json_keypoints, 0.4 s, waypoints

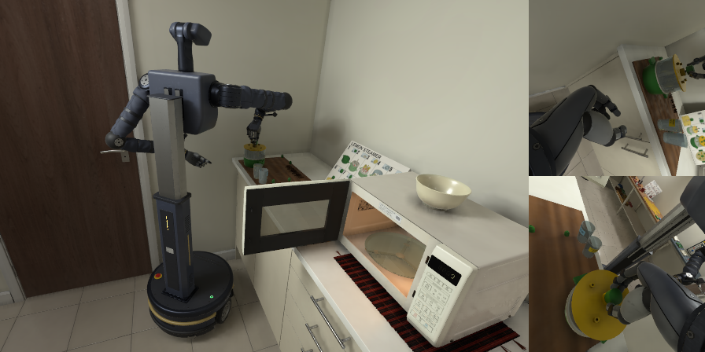R 455 -205 170, 0 0 -100, -100 3 0, 23, tips 15 27 124, 24 65 125, 6 65 124, -10 40 64, -21 39 57. L 240 8 61, -1 -98 -18, -84 -9 53, 10, tips 15 -30 124, 15 -64 125, 6 -44 74, -10 -40 66, -22 -39 59. Base. Camera -1109 -837 701, 86 30 -41, 36 -93 6
{"right": {"points": [455.5, -205.2, 290.1, 476.8, -206.2, 170.0, 433.5, -204.7, 170.2], "thumb": [15.5, 26.5, 123.9], "index": [23.6, 64.6, 124.8], "middle": [6.5, 65.1, 124.5], "ring": [-10.2, 40.0, 63.8], "little": [-21.3, 39.5, 57.4]}, "left": {"points": [242.2, 126.3, 83.4, 228.1, 7.1, 69.1, 252.9, 9.7, 53.4], "thumb": [15.0, -29.5, 124.3], "index": [15.3, -64.2, 125.4], "middle": [5.8, -43.9, 74.0], "ring": [-9.9, -40.0, 66.0], "little": [-21.7, -39.2, 59.3]}, "base": [0.0, 0.0, 0.000]}

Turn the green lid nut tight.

{"right": {"points": [455.7, -205.0, 287.8, 467.3, -212.1, 167.8, 442.8, -198.7, 167.8], "thumb": [17.7, 55.7, 112.9], "index": [21.2, 50.7, 119.9], "middle": [5.8, 50.9, 118.5], "ring": [-10.1, 40.1, 59.2], "little": [-20.9, 39.5, 54.6]}, "left": {"points": [241.7, 126.2, 83.5, 227.6, 7.0, 69.3, 252.5, 9.6, 53.5], "thumb": [14.8, -28.8, 125.0], "index": [15.1, -64.2, 124.6], "middle": [5.7, -43.8, 74.0], "ring": [-10.0, -40.0, 65.3], "little": [-21.3, -38.4, 59.3]}, "base": [0.1, 0.0, 0.000]}
